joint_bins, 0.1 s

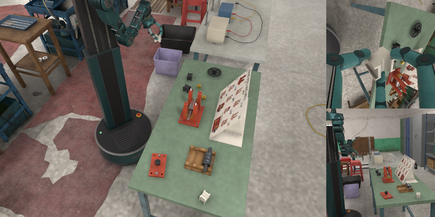R joints -116 19 107 8 -114 98, -47 423 240, 44 33 -84, 83 22 52, 43, tips 0 -29 152, 25 14 152, -27 16 152. Torso joints 824. Base. Camera 1337 -359 1233, -57 33 -75, 53 85 -2

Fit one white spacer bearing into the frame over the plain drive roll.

125 132 120 126 131 130 48 128 128 128 128 128 128 128 128 128 128 127 128 127
